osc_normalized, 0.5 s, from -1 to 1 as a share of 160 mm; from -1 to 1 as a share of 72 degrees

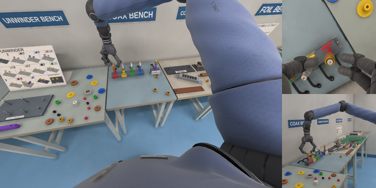R 836 85 119, 0 0 -100, 61 79 0, 41, tips 0 -32 159, 15 31 160, -15 30 160. Base. Camera 134 -16 563, 63 -12 -77, -18 -98 0

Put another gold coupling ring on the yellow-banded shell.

[-0.319, -0.419, 0.104, 0.009, -0.006, 0.278, 0.46, 0.000, 0.000, 0.000, 0.000, 0.000, 0.000, 0.000, 0.000, 0.000, 0.000, 0.000, 0.000]
